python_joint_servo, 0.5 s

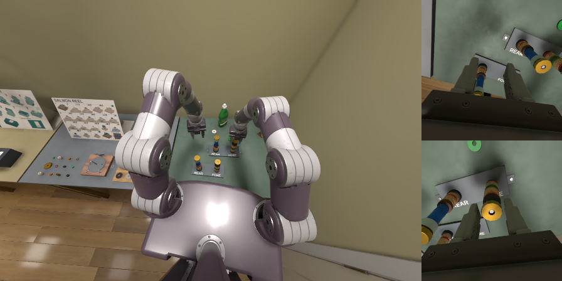R joints -18 45 29 75 0 31 -165, 485 -55 159, 0 0 -100, 5 -100 0, 43. L joints -3 22 36 94 0 28 -160, 435 168 229, 0 0 -100, 30 -96 0, 46. Torso joints 871. Base. Camera 10 13 912, 51 10 -86, 18 -98 0
right.servo_j([-0.307, 0.781, 0.509, 1.313, -0.006, 0.534, -2.878])
right.gripper.move(0.043)
left.servo_j([-0.056, 0.387, 0.628, 1.633, 0.001, 0.488, -2.786])
left.gripper.move(0.046)
torso.move(0.871)
base.move(0.000, 0.000, 0.000)

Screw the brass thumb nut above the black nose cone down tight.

right.servo_j([-0.308, 0.775, 0.512, 1.319, -0.005, 0.526, -2.929])
right.gripper.move(0.028)
